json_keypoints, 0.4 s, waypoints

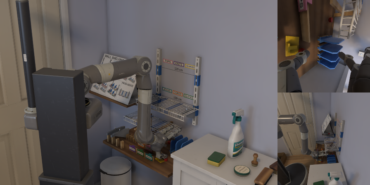R 521 -379 82, 70 -41 -59, 51 -30 81, 95, tips 0 -58 176, 30 125 157, 0 60 178, -30 125 157. Base. Camera -1366 -697 1131, 91 25 -34, 26 -97 0
{"arm": {"points": [437.1, -329.7, 152.3, 491.6, -361.6, 35.3, 549.9, -395.8, 128.1], "thumb": [0.0, -58.1, 175.8], "index": [30.3, 124.6, 157.0], "middle": [0.0, 60.0, 178.2], "ring": [-30.3, 124.6, 157.0]}, "base": [0.0, 0.0, 0.000]}

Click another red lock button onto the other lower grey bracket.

{"arm": {"points": [386.2, -321.9, 150.5, 438.6, -352.5, 29.9, 501.2, -389.5, 130.0], "thumb": [0.0, -66.9, 175.9], "index": [30.3, 124.6, 156.5], "middle": [0.0, 60.7, 178.3], "ring": [-30.3, 124.5, 156.8]}}
